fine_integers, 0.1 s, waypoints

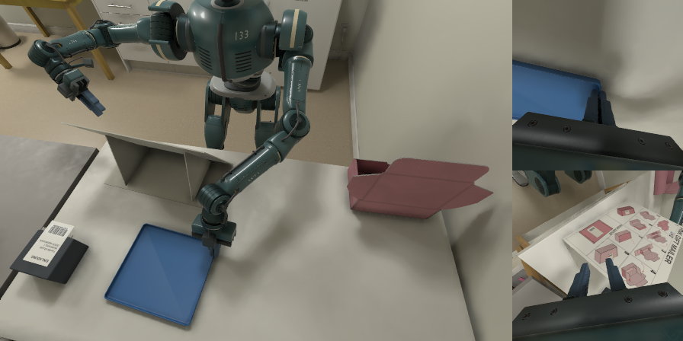R 332 -392 179, 31 64 -70, 11 71 69, 30. L 678 79 19, 37 -4 -93, 9 100 -1, 3. Base. Camera 843 241 738, -54 -11 -83, -18 98 -1
33218,-39237,17901,3160,26698,10601,3011,67807,7905,1899,1214,27619,-350,256,0,0,0

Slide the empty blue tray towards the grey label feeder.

33218,-39235,17912,3154,26750,10502,3011,67830,7933,1899,1237,27585,-298,2156,24,-57,-1
